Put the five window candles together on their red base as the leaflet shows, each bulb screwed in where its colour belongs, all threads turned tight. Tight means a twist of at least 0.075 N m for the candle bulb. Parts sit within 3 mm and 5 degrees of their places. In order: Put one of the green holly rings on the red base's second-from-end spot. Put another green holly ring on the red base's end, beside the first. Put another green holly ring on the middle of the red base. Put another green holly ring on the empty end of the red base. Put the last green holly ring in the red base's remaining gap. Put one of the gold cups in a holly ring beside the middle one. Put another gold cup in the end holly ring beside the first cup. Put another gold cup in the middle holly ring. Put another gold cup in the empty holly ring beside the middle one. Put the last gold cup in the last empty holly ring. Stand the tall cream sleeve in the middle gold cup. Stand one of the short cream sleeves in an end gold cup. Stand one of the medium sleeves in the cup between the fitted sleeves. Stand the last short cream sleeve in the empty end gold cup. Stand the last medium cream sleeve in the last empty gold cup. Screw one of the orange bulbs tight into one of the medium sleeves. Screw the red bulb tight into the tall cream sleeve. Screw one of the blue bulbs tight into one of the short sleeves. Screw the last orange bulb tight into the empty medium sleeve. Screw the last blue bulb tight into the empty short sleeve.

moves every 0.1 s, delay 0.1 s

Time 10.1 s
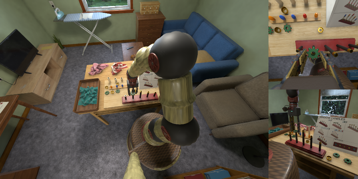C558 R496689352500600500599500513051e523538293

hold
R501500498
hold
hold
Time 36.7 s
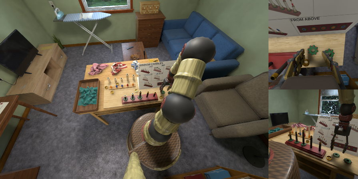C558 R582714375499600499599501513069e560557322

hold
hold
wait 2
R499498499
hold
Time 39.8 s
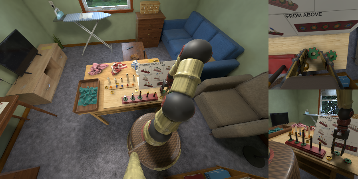C558 R582718375500600500599500513050e561560325

R480454494
R472457492
R464464489
R459468488
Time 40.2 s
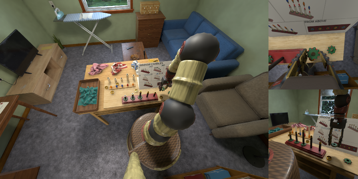C558 R573701373500600500599500513050e553549314

R459473488
R462477489
R469483490
R477488493
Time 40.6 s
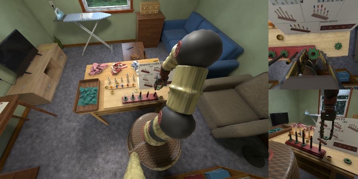C558 R558691369501600500599499513050e545542304

R486497495
R493503497
R497505498
hold
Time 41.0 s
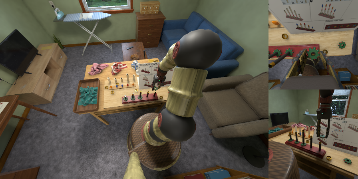C558 R553690367500600500599500513050e542541301

hold
hold
hold
hold
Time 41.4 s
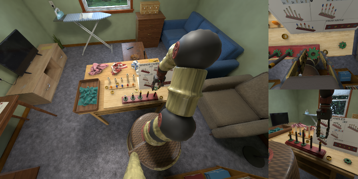C558 R553691367500600500599500513050e542541301

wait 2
R501502490
R502505481
R502506478
R501505482
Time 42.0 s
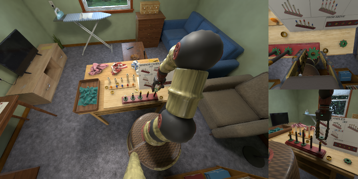C558 R553692363500600500599500513050e542541300

R501506489
R500508495499500500500
R500509499
R500508500
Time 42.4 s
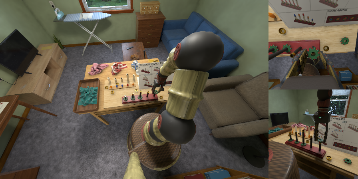C558 R554696360500600499599501513050e542541300

R500504499
hold
hold
hold
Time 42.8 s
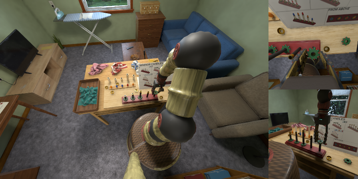C558 R554698359500600499599501513050e543542302

hold
R500511499
R500523499
R499535499
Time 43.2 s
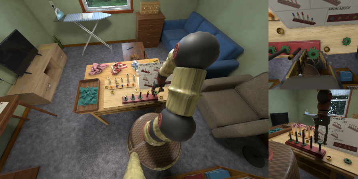C558 R554701360500600499599501513050e543543303

R499537499
R500532498
R500522498501500500512
R500510499
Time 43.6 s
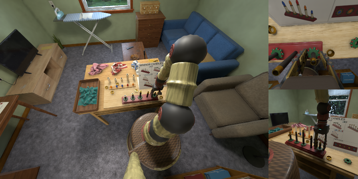C558 R553715359499600498599501513050e545551314

hold
hold
hold
hold
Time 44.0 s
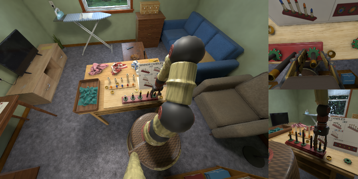C558 R554716359499600499599501513061e546552316

hold
hold
R500487498
R500474498
R501460499
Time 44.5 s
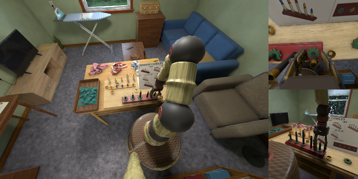C558 R553715359499600499599501513063e545552315

R503454500500500500507
R511455502
R520462505
R532475508
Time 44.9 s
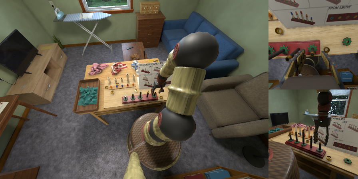C558 R555699360500600500599501513063e544543303

R542486511
R550497512
R552506513500500499500
R550516511
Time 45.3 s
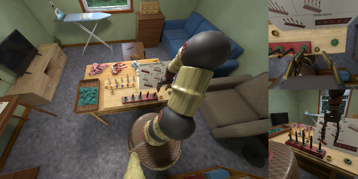C558 R571692364499600499599501513070e549542302

R547523511
R544529510
R541532509
R536530507
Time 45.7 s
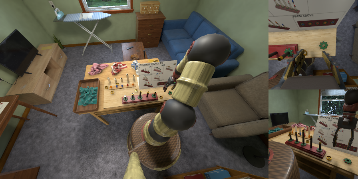C558 R589701369498600499599502513070e560549312

R530526506
R519521503
R510517501
R503510500
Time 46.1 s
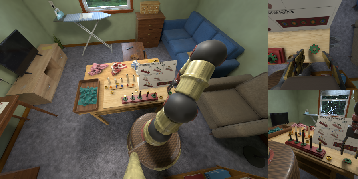C558 R601712372499600499599502513070e569558320

hold
hold
hold
R500509499
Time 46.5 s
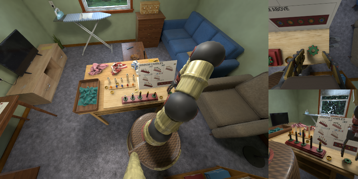C558 R602715372499600499599501513070e571560321

R500518499
R500522499
R500516500
R500509499
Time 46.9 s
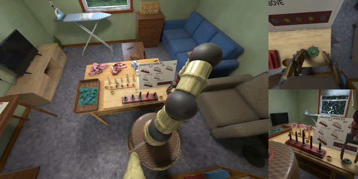C558 R602721372499600499599501513070e573564324

hold
hold
R499498499500500500472
hold
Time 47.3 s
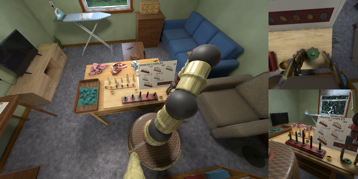C558 R602724372500600499599501513070e573566325

hold
hold
R500498498
hold
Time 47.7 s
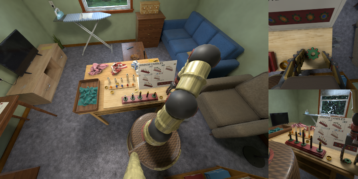C558 R602724372500600499599501513066e573566326

hold
hold
hold
hold
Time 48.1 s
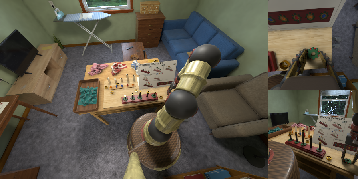C558 R602724372499600499599501513051e573566326

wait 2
R499487499
R496476499
R488467498
R477466496
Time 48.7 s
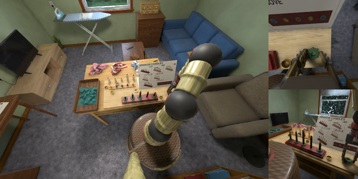C558 R602720372500600499599500513051e571563323

R467464495500500500500
R461463495
R458463495
R457464494
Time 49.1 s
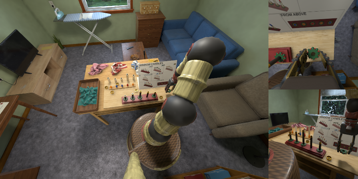C558 R590706371501600500599499513051e561552315

R456466494
R455468494
R452471494
R450475494
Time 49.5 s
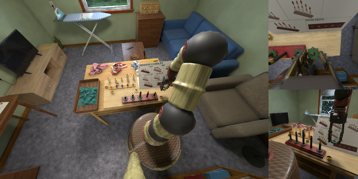C558 R573693369501600500599499513051e550543305

R448479494
R447483493
R448487493
R451489493
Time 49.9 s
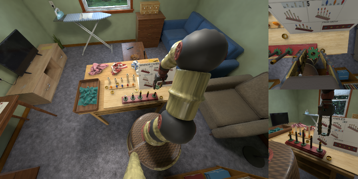C558 R553684367501600500599499513051e541538296

R460491495
R469495496
R481502497
R490507499
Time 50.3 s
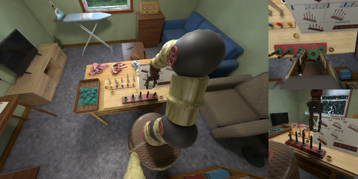C558 R536681365501600499599499513051e536537292

R497506499
hold
hold
R500498499
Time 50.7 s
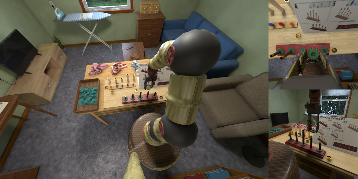C558 R534683365500600499599500513051e535537293

hold
hold
hold
hold
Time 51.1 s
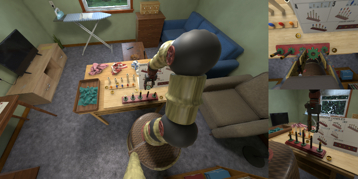C558 R534683365500600499599500513051e535537294

hold
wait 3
R501502490
R503505482
R503506478
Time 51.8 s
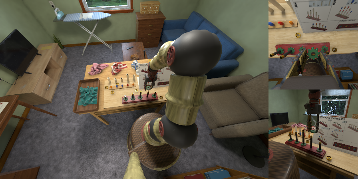C558 R534684362500600499599500513051e535537293

R502505482
R501507489
R501508496
R501509500
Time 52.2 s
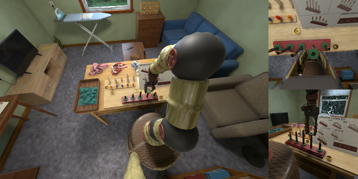C558 R534687357500600499599500513051e535537291

R500508500
R500504499
R500500499
hold
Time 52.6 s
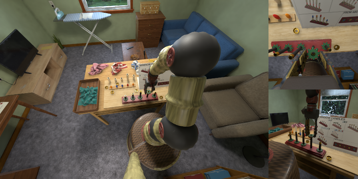C558 R534690357500600499599500513051e535538293

hold
R501509499
R501521499
R500534499e500515533
